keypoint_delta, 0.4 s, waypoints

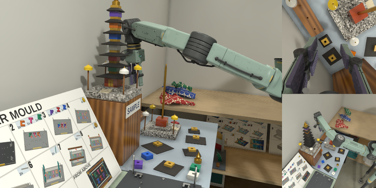R -9 194 1182, 13 99 10, 65 -1 -76, 42. Base. Camera 427, 1 21 98, 100 -5 0

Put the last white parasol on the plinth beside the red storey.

R499540572474496505507497550 B500500500
